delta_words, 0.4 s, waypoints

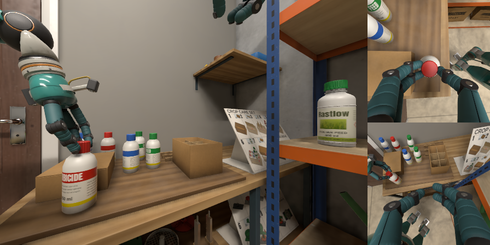R 71 -176 188, -20 78 60, 95 0 31, 15, tips 0 -16 145, 12 16 147, -12 16 147. L -232 48 270, 32 94 12, 39 -1 -92, 24, tips 0 23 146, 12 -20 147, -12 -16 146. Base. Head 23 0. Camera 197, 0 0 100, 100 0 0

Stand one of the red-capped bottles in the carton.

R right 0 open 1t500500500i500500500m500500500 L right 37 up 43 away 22 ccw 1 close 16t500489496i500510496m500508497 B500500500
